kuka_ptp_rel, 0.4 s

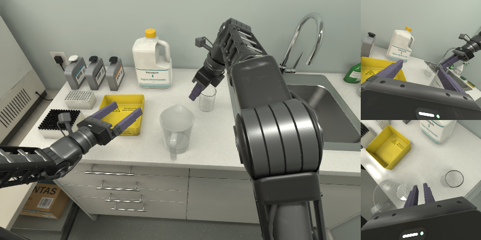R joints -54 45 -61 73 39 71 116, 613 -17 171, 21 33 -92, 85 -53 0, 18. L joints 8 -1 -21 142 109 58 34, 523 215 173, 86 -50 -7, -47 -85 24, 110. Torso joints 535. Camera 52 6 634, 68 4 -73, 5 -100 0

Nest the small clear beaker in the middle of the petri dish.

R: PTP_REL {A1 15.07, A2 7.89, A3 3.88, A4 -13.98, A5 5.71, A6 -0.83, A7 3.32}
R: GRIP(13.7)
L: PTP_REL {A1 0.01, A2 -0.08, A3 -0.01, A4 0.06, A5 -0.03, A6 0.01, A7 -0.01}
